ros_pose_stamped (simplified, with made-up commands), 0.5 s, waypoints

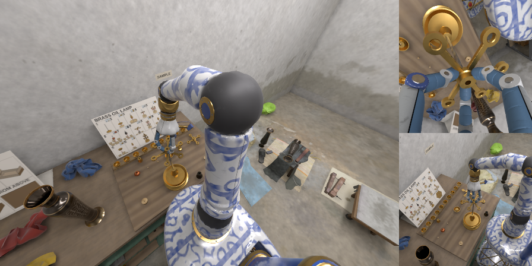R 368 7 327, -17 30 -94, -45 83 35, 20, tips 0 -19 146, 16 9 146, -15 9 146. Base. Camera 3 104 826, 53 -40 -75, -60 -80 0
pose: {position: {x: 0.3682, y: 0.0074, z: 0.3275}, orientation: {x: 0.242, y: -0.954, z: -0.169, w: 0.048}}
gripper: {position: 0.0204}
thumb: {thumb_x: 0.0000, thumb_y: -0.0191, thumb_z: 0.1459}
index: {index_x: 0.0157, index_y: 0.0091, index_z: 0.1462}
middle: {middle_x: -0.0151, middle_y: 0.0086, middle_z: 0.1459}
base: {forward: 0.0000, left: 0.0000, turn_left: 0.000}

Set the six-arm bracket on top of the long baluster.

pose: {position: {x: 0.3686, y: 0.0074, z: 0.3193}, orientation: {x: 0.241, y: -0.956, z: -0.162, w: 0.045}}
gripper: {position: 0.0058}
thumb: {thumb_x: 0.0000, thumb_y: 0.0024, thumb_z: 0.1343}
index: {index_x: -0.0112, index_y: -0.0070, index_z: 0.1273}
middle: {middle_x: 0.0119, middle_y: -0.0054, middle_z: 0.1269}
base: {forward: 0.0002, left: -0.0003, turn_left: 0.000}
